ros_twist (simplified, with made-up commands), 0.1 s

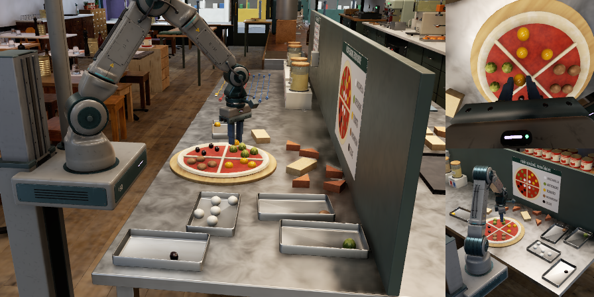R 481 226 86, 0 1 -100, -62 -78 -1, 26. Base. Camera 607 -1195 564, -11 94 -34, 99 12 0

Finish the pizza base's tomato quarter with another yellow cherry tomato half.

twist: {linear: {x: 0.036, y: -0.221, z: -0.015}, angular: {x: -0.06, y: -0.04, z: -0.27}}
gripper: {position: 0.024}
cmd_vel: {linear: {x: 0.000, y: 0.000}, angular: {z: 0.00}}
